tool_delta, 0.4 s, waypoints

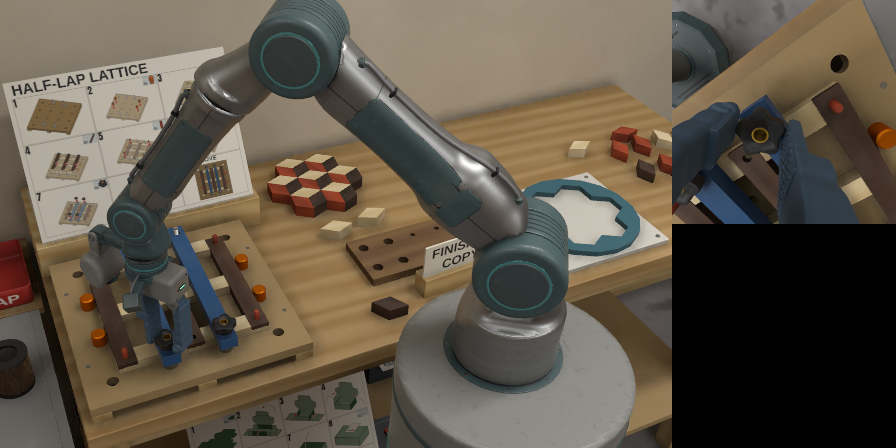R -267 980 986, 0 100 -1, -90 0 45, 40. Base. Camera 1077, 1 60 80, 100 -2 0

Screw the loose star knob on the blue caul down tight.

R485492499499499599492 B500500500
